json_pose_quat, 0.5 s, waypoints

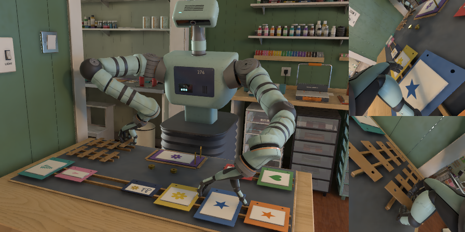R 296 -235 808, 0 -3 -100, 2 -100 3, 10, tips 14 22 91, 15 54 92, 5 37 55. L 606 272 816, 9 -3 -100, -1 100 -3, 81, tips 13 25 95, 18 -104 95, 3 -105 96. Base. Camera 1405 454 1267, -89 -38 -24, -39 92 2
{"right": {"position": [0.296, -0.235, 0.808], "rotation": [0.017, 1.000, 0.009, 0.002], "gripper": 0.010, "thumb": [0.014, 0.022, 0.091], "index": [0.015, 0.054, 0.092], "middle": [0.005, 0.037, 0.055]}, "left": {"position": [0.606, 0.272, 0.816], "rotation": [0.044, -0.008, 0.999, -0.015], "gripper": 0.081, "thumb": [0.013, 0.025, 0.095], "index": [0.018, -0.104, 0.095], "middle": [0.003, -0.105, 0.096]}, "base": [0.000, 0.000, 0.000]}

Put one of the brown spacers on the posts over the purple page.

{"right": {"position": [0.299, -0.146, 0.852], "rotation": [0.019, 1.000, 0.005, -0.002], "gripper": 0.000, "thumb": [0.014, 0.025, 0.089], "index": [0.015, 0.050, 0.090]}, "left": {"rotation": [0.046, -0.008, 0.999, -0.013], "thumb": [0.013, 0.026, 0.095], "middle": [0.003, -0.104, 0.096]}}
